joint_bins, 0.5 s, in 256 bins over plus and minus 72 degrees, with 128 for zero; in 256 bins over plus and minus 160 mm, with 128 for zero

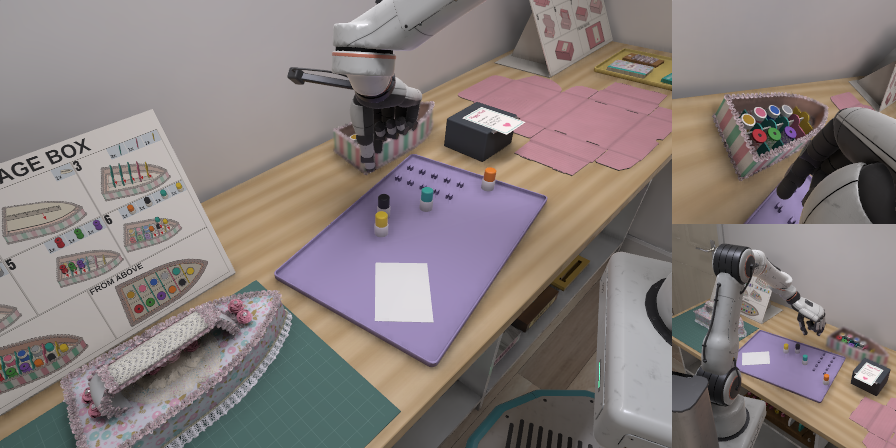R joints 6 20 107 -67 64 92, 612 -192 105, 2 -5 -100, 11 -99 5, 22, tips 21 37 176, 21 97 178, 9 62 105, -14 57 94, -31 55 84. Torso joints 485. Base. Camera 326 534 570, 36 -68 -64, -90 -42 -5

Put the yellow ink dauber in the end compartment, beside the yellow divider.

109 128 133 132 155 151 40 128 128 128 128 128 128 128 128 128 128 128 128 128 128 128 128 128 128 128
